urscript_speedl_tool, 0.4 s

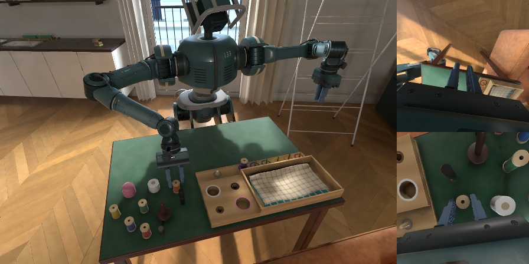R -98 627 523, 8 91 -40, -98 0 -20, 33. L 516 482 857, 1 100 -1, 23 -1 -97, 16. Base. Camera 666, -2 61 80, 100 3 0

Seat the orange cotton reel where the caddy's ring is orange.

speedl(in_tool([0.000, 0.000, 0.000, 0.00, 0.00, 0.00]), a=5) # right
rq_move(195) # right
speedl(in_tool([0.000, 0.000, 0.000, 0.00, 0.00, 0.00]), a=5) # left
rq_move(218) # left
set_base([0.000, 0.000, 0.000])
